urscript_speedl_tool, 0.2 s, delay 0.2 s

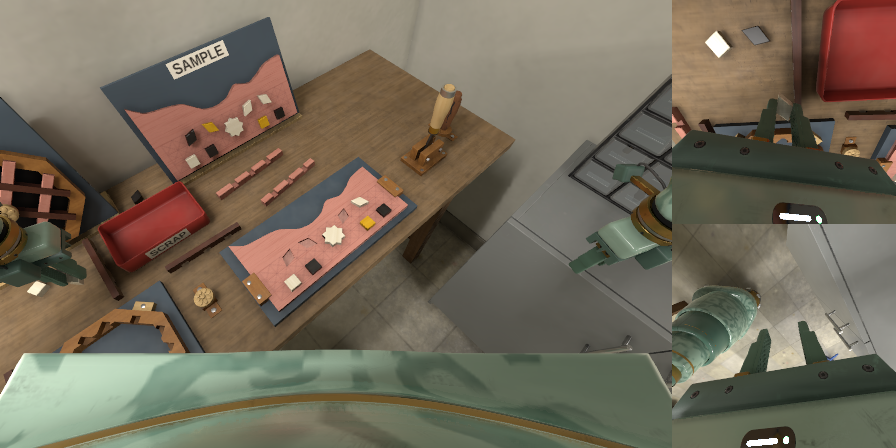R 431 473 197, 0 100 -1, 95 1 30, 38. L -471 506 185, 0 100 1, 91 -1 42, 20. Base. Head 0 60. Camera 586, 0 87 50, 100 0 0

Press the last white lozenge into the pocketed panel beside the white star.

speedl(in_tool([0.000, 0.000, 0.000, 0.00, 0.00, 0.00]), a=5) # right
rq_move(165) # right
speedl(in_tool([-0.004, 0.240, 0.002, 0.02, -0.01, 0.47]), a=5) # left
rq_move(255) # left
set_base([0.000, 0.000, 0.00])
set_head([0.00, 0.00])
